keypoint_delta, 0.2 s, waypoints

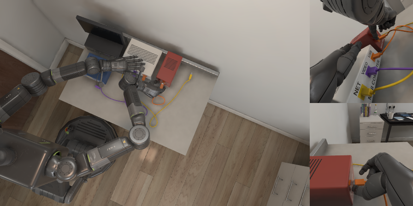R 32 1296 296, 47 79 40, 73 -9 -68, 18, tips 17 24 125, 15 69 126, 7 44 73, -10 41 66, -21 40 59. L -149 1295 387, 41 91 13, -91 42 -7, 29, tips 55 -104 75, 26 -143 97, 4 -153 102, -18 -145 97, -40 -123 85. Base. Camera 1363, 0 99 15, 100 0 0

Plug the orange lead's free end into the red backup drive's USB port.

R499474489498499500494500508t500500499i500500500m500499501r500499501l500499501 L500500500496502500504498501t500500500i500500500m500499500r500500500 B500500500
